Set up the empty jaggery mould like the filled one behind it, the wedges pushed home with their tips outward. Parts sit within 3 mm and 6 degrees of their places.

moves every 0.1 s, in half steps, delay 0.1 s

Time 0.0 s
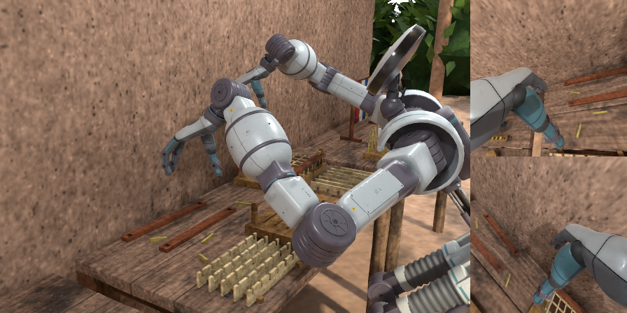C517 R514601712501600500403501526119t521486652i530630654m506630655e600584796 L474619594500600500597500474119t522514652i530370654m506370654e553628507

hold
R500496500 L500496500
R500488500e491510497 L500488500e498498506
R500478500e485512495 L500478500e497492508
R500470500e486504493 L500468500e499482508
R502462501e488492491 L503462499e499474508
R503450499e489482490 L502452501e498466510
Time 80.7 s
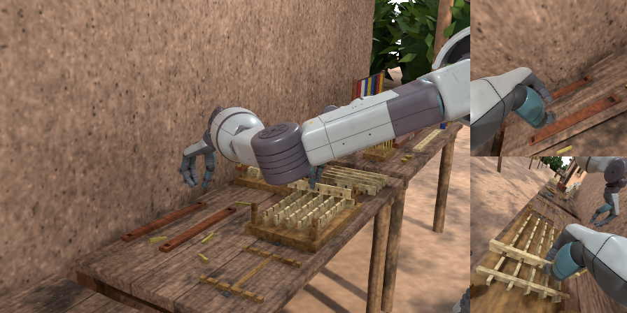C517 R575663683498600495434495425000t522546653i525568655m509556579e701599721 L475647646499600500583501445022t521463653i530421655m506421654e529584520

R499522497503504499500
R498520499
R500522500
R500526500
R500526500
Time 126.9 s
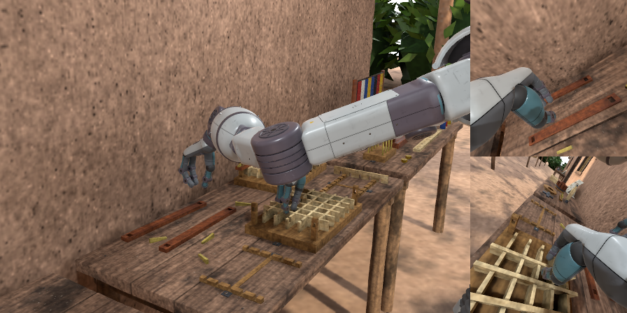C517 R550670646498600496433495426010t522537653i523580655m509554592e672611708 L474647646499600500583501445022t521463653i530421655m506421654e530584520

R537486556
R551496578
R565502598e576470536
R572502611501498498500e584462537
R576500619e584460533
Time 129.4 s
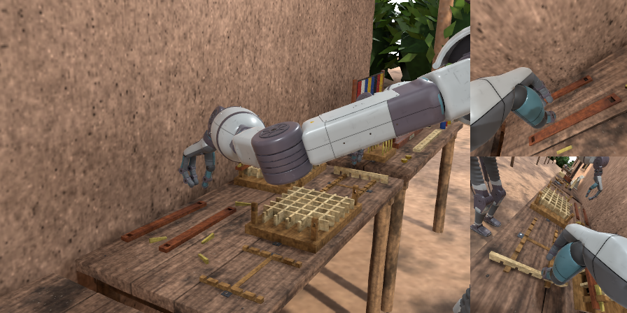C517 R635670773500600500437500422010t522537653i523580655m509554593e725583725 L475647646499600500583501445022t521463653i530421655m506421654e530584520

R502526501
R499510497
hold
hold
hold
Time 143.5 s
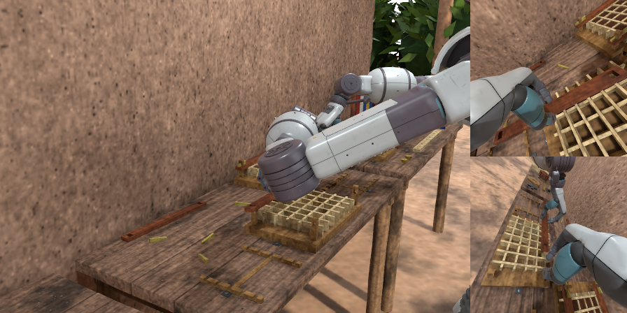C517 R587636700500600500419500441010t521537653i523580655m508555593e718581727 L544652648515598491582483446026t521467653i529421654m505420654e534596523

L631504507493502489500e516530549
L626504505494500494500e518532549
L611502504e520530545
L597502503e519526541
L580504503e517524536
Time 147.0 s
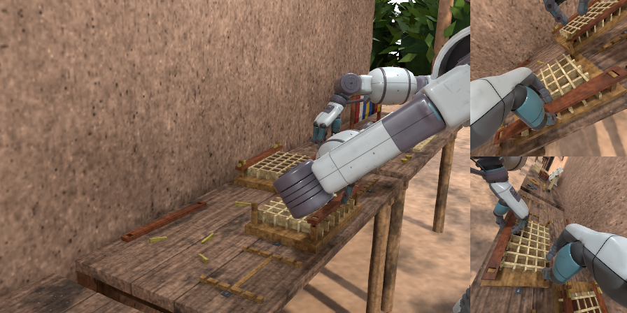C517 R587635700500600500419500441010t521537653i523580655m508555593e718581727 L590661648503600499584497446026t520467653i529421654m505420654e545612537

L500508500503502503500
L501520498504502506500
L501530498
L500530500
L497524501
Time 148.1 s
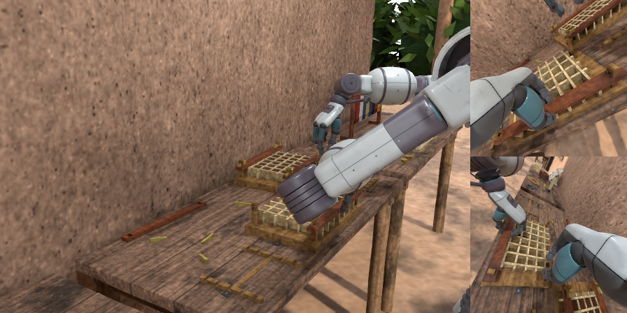C517 R587635700500600500419500441010t521537653i523580655m508555593e718581727 L590668648501600501584500445026t521467653i529421654m505420654e547615535

hold
Lt502488497i500508498m500503499
Lt501500500i500501500m500501500
Lt500501500i500499500m500499500
hold
Lt500500499i500499500m500499500
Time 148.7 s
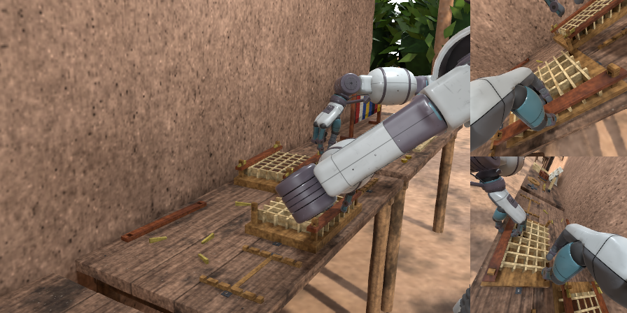C517 R587635700500600500419500441010t521537653i523580655m508555593e718581727 L590668648501600501584500445030t521470653i529420655m505419654e546615536

Li500499500m500498500
Lt500504500i500495500m500494500
Lt500508501i500488500m500491500
Li500488500m500492500
Lt501503500i501493499
Li501498500
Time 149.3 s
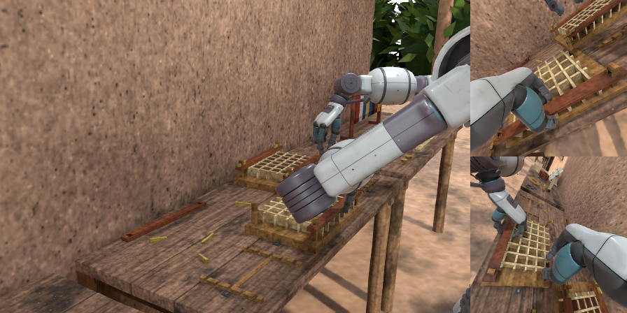C517 R587635700500600500419500441010t521537653i523580655m508555593e718581727 L590668648501600501584500445047t521476653i529409655m505410654e546615536

Li500501500
L500498500
L500496500i500501500
L500486500
L500468500m501499500
L500444500e487482512
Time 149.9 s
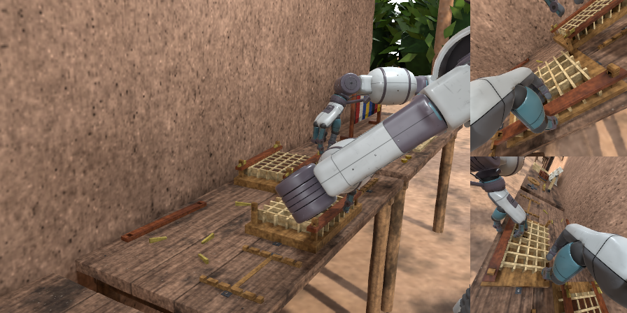C517 R587635700500600500419500441010t521537653i523580655m508555593e718581727 L590667648501600501584500445048t522476653i530408654m505408654e546614536

L499420502e482472519
L499404502e480466525
L499396502e480464527
L500402500e482466527
L500416500e486472527
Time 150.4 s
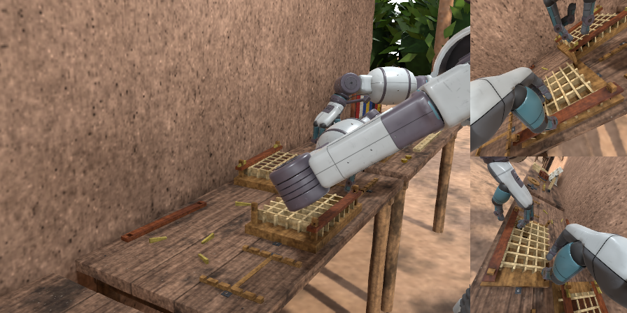C517 R587635700500600500419500441010t521537653i523580655m508555593e718580727 L589647648501600501584500445048t522476653i530408654m506407654e542608540

L500438500e489478524
L502466501497500501500e495486519
L499486502
hold
L500500500
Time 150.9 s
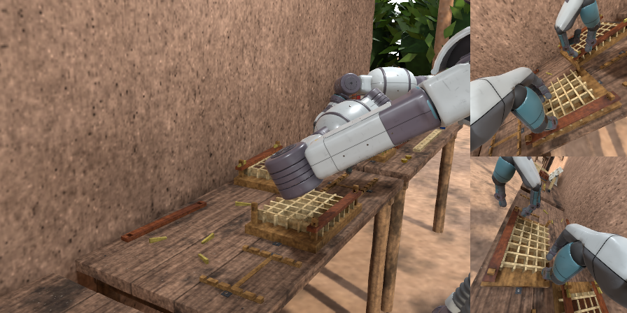C517 R587635700500600500419500441010t521537653i523580655m508555593e718581727 L590634648500600501584500445048t522476653i530408654m506407654e540603545

hold
hold
B501500500
B506505500
B514513501
B523522502
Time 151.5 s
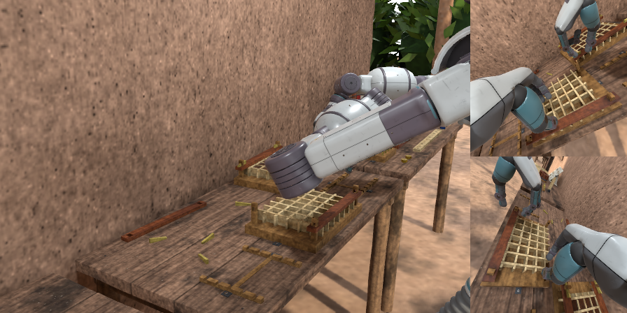C517 R587635700500600500419500441010t521537653i523580655m508555593e717581727 L589634648500600500584500445048t522476653i530408654m506407654e539603545

B530528503
B532530503
B529527502
B522520502
B512510501
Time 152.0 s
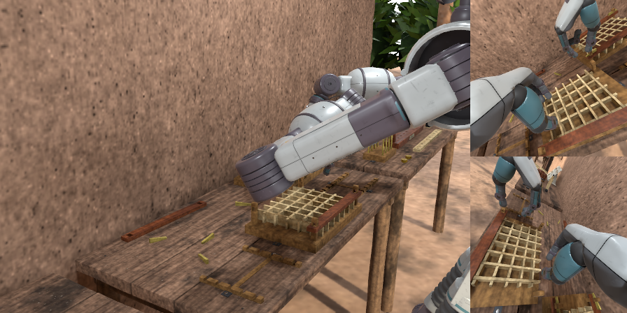C517 R566636696501600500420501440010t521537653i523580655m508555593e697581724 L568634644501600500584500446048t522476653i530408654m506407654e521603541

hold
hold
hold
hold
hold
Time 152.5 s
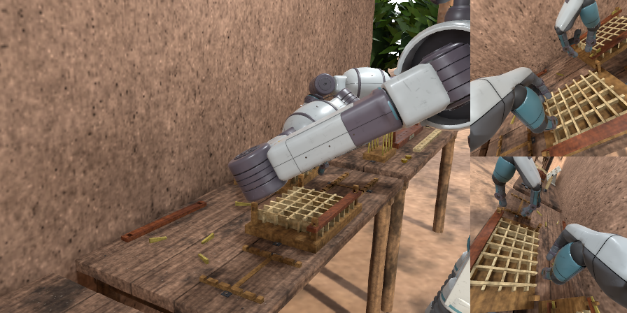C517 R564635696500600500420500440010t521537653i523580655m508555593e693581724 L566634644500600500584500446048t522476653i530408654m506407654e517603540

hold
hold
hold
hold
hold
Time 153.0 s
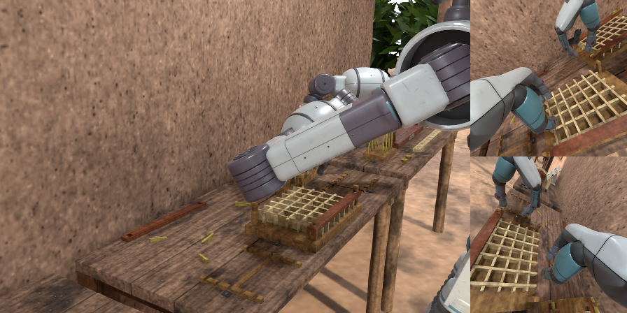C517 R563635696500600500420500440010t521537653i523580655m508555593e693581724 L566634643500600500584500446048t522476653i530408654m506407654e517603540

R506494502500504500500 L482504502
R513490505500512500500 L462508505
R526490511500522500500 L435514508
R539496516500532500500 L416522510500502500500e482480451
R553500524500544500500 L391532514e481474442
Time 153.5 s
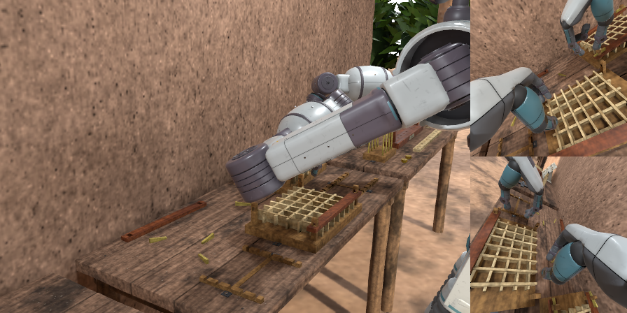C517 R565634697500600500415500447010t521537653i523580655m508555593e697578724 L559635645500600500584500446048t522476653i530408654m506407654e516602536

R564502528500554500500 L375536516502504501500e483474441
R571500532499562502500 L366538517e487478447
R576500532499564502500 L364540517502502501500e488482455
R577500534500566500500 L364540517502502501500e491484465
R577500534498566499500 L364538519e494486475
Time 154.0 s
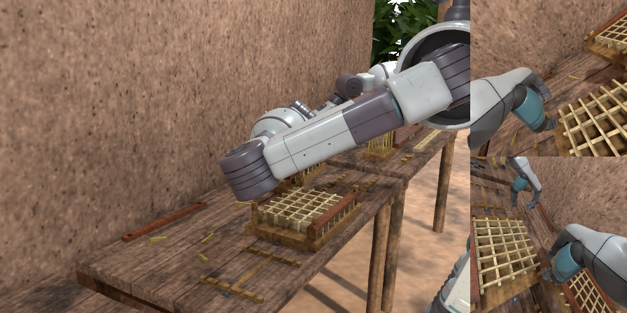C517 R581634704500600500400500491010t521537653i523580655m508555593e719565721 L529644649500600499583499444048t522476653i530408654m506407654e512596524

R577500534500566500500 L362540518504502501500e495488485
R575500534500564500500 L364540519504504501500e496490494
R569502532500560500500 L364542517e497492503
R560500528500554500500 L364538519501502503500e497494514
R551502523500546500500 L364540519501502503500e497496525
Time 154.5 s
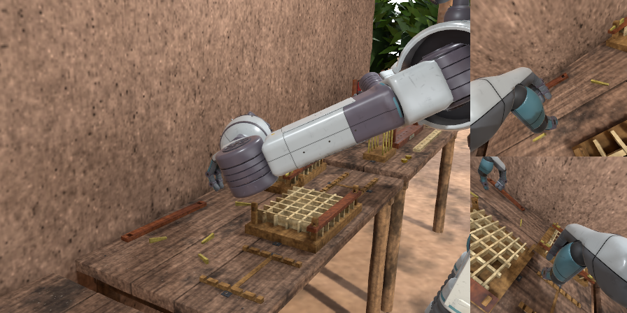C517 R600634712500600500411500545010t521537653i523580655m508555593e735548716 L494654654500600500581500442048t522476653i530408654m506407654e510592522

R542504519500538500500 L365542519e497498531
R529506515500526500500 L369538521503502503500e499496538
R520510509501518498500 L377536517503502503500e501496545
R509508503 L395532515
R504504501 L410528512501502503500
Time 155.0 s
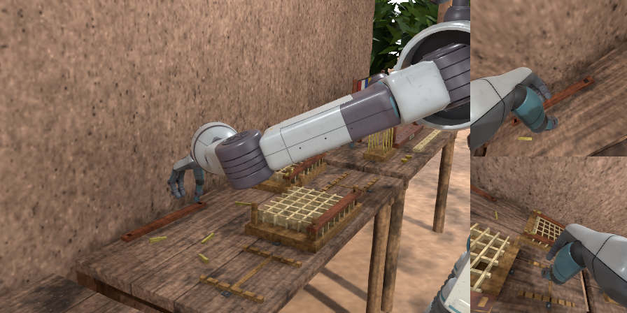C517 R610635717499600500428499570010t521537653i523580655m508555593e738542714 L461664659500600500580500440048t522476653i530408654m506407654e509591531

L435534510501502503500
L452540508
L477540504
L492532504
L500518500
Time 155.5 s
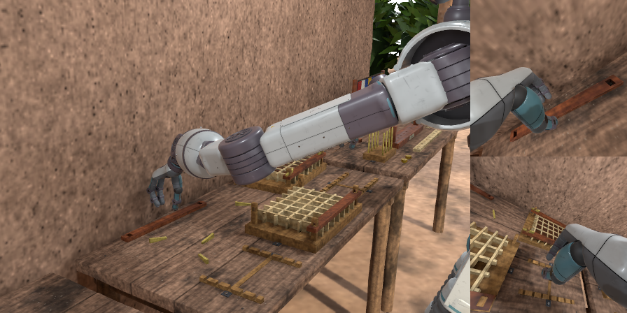C517 R611635717500600500429500570010t521537653i523580655m508555593e738543715 L445673661499600500579501439048t522476653i530408654m506407654e511593541

hold
hold
hold
hold
hold
L498518506t500499500i500501500m500501500
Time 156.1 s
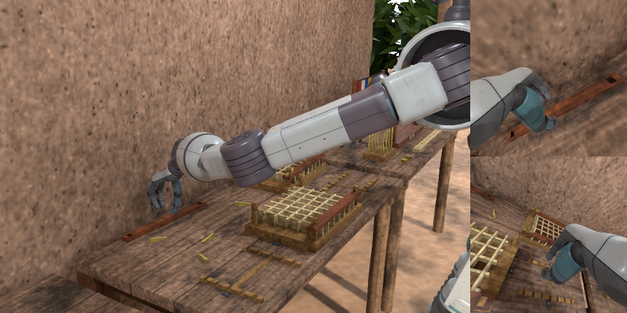C517 R611635717500600500429500570010t521537653i523580655m508555593e738543715 L445675661499600501580501439048t522476653i530408654m506407654e512594541

L497534509499500497500t500496500i500505500m500504500
L498546510
L497540508t500496500i500505500m500504500e509508522
R500500500 L499532502t500497500i500505500m500504500
L500518500t500497500i500504500m500504500
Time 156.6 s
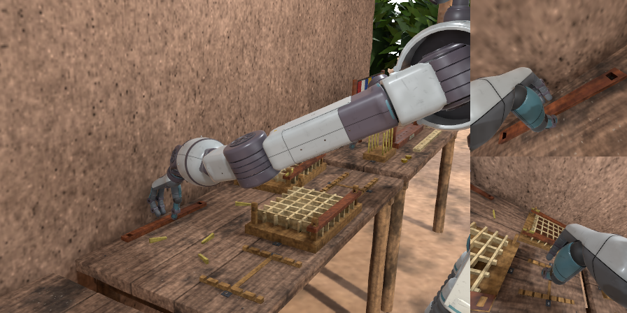C517 R611635717500600500429500570010t521537653i523580655m508555593e738543715 L445683663500600500580500439040t522472653i530413654m506411654e514596546

Li500505500m500504500
L500502500t500497500i500505500m500504500
Lt499497500i500499500m500504500
Lt499497500i500498500m500504500
Lt500502500m500504500
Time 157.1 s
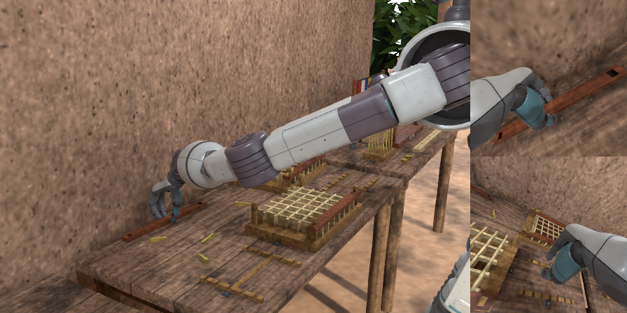C517 R611635717500600501429500570010t521537653i523580655m508555593e738543715 L445685663500600500580500439031t522469653i530419655m506418654e515597547

Lt501496499i500505499m500501499
Lt501487497i500510497m500503498
Lt502477495i500515496m500505498
Lt502478494m500506498
L502492501t502478494i499514496m500507498
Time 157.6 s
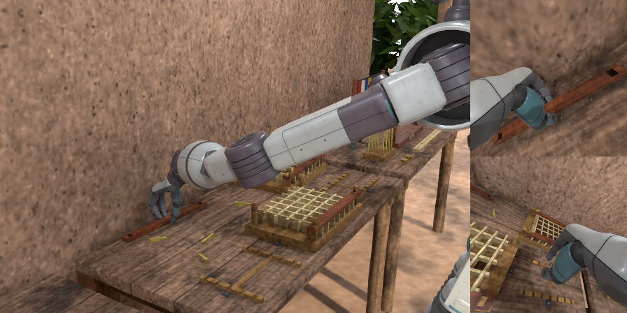C517 R611635717500600500429500570010t521537653i523580655m508555593e738543715 L445685663500600500579500439027t522467653i530420654m506419654e515597547

L506478502i499515496
L514464503
L524458504
L540450506
L553438511
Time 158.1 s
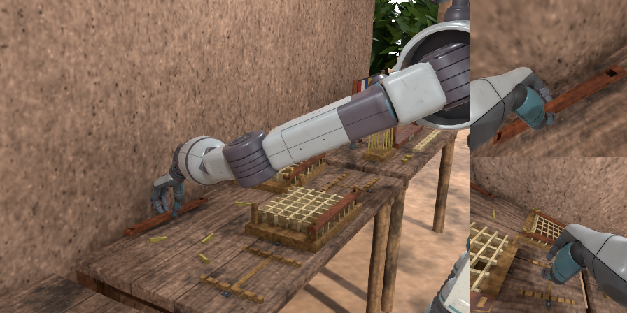C517 R611635717500600500429500570010t521537653i523580655m508555593e738543715 L447679663499600500580501439026t522466653i530420654m506419654e513595544

L564422512e483474470
L577412515499502497500e482468474
L588406517e483468481
L601412520496500494500e489474494
L611430521493498491500e494482511
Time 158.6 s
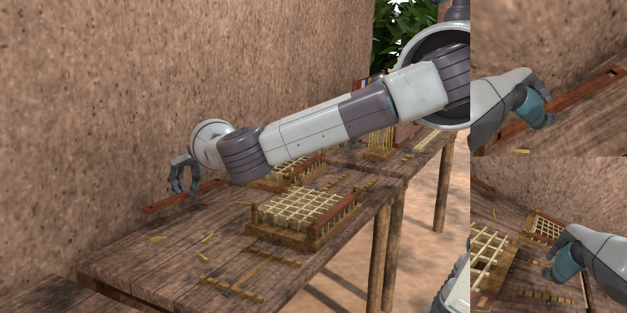C517 R611635717500600500429500570010t521537653i523580655m508555593e738543715 L464660666500600500579501439026t522466653i530420654m506419654e510590536

L620446526490496486500e497488526
L628468529487494483500e502496541
L630484528486494480500e509502552
L632494529486494480500e514508554
L633500527487496483500e518512556
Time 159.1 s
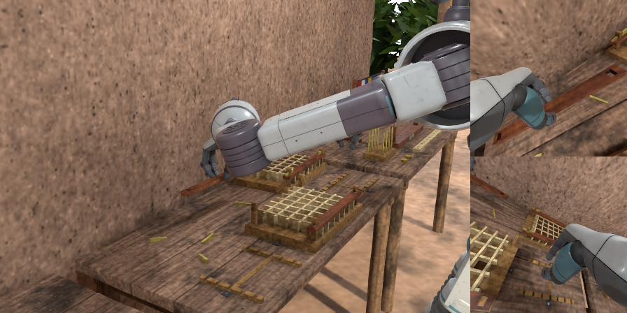C517 R611635717500600500429500570010t521537653i523580655m508555593e738543715 L495648671510599493581488443026t522466653i530420654m506419654e510588543

L633504527490496486500e519516554
L625502524493498491500
L611502521
L597502520499500497500
L581502517
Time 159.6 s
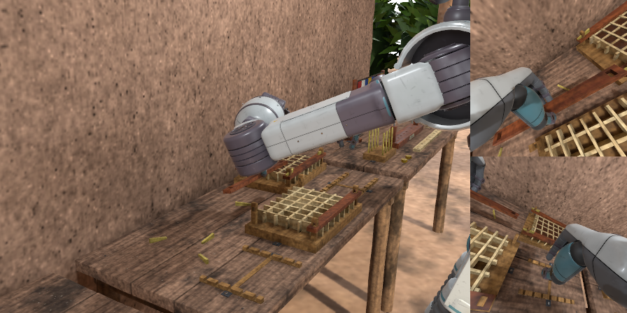C517 R611635717500600500429500570010t521537653i523580655m508555593e738543715 L526648677520597487581476446026t522466653i530420654m506419654e514592555

L566502511
L548504509e510504519
L526510505
L512510502
hold
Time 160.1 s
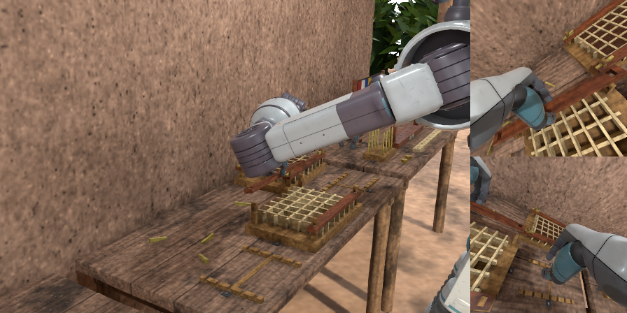C517 R611635717500600501429500570010t521537653i523580655m508555593e738543715 L541649680520597487581476446026t522466653i530420654m506419654e518594560

hold
hold
hold
hold
Lt501479494
hold
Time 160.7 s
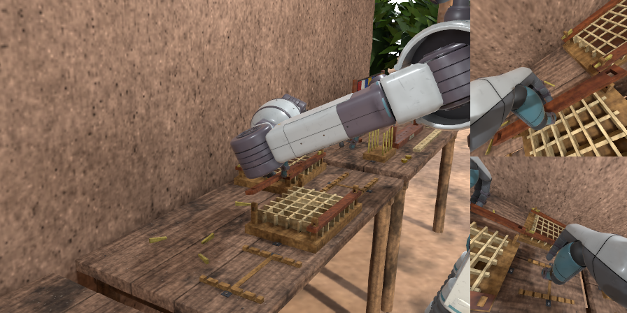C517 R611635717500600500429500570010t521537653i523580655m508555593e738543715 L542650679521597487581476446026t522466653i530420654m506419654e518595560

hold
L499514502
L499528502502502501500
L499536502
L500528500501500503500
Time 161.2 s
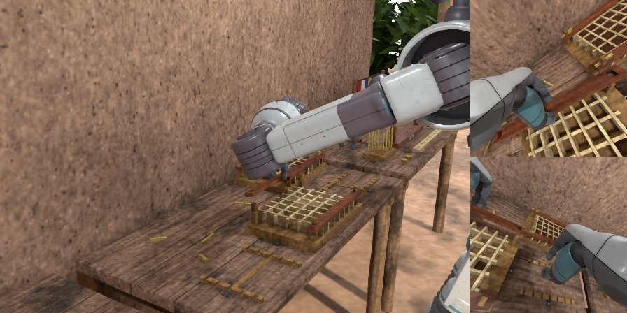C517 R611635717500600500429500570010t521537653i523580655m508555593e738543715 L542653680521597487581476446026t521466653i530420654m506419654e519597560

L500522500
L503518497
L505512498
L508506495502500501500
L508502495
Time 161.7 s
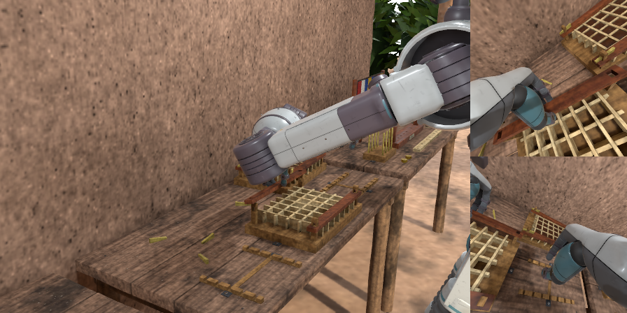C517 R611635717500600500429500570010t521537653i523580655m508555593e738543715 L542659679520597487581477446026t521466653i530420654m506419654e520599559

L509502493503500503500
L508504495507500511500e496500492
L508508495512500519500
L508508496515500523500
L506508496513502522500
